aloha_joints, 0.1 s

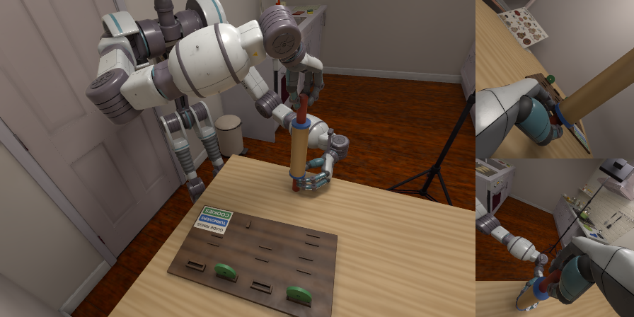R joints 98 19 -72 79 105 -75 -33, 704 128 399, -2 1 -100, -4 100 1, 20, tips 22 37 153, 34 78 154, 8 78 154. L joints 35 19 -7 65 105 -76 -4, 701 137 69, -37 -92 -11, -93 37 0, 23, tips 22 -36 153, 30 -80 155, 6 -80 155. Torso joints 553. Base. Camera 1195 -381 773, -68 36 -64, 55 83 -11
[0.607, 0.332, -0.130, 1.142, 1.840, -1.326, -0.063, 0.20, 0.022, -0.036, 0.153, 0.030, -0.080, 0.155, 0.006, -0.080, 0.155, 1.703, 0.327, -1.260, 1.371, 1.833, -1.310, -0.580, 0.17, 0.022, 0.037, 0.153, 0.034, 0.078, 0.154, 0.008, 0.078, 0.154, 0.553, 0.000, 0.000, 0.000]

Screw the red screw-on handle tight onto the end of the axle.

[0.606, 0.332, -0.130, 1.138, 1.839, -1.327, -0.065, 0.07, 0.025, -0.073, 0.139, 0.029, -0.056, 0.146, 0.006, -0.067, 0.150, 1.757, 0.394, -1.353, 1.512, 1.684, -1.150, -0.165, 0.05, 0.024, 0.057, 0.147, 0.032, 0.066, 0.151, 0.008, 0.069, 0.150, 0.553, 0.000, 0.000, 0.000]
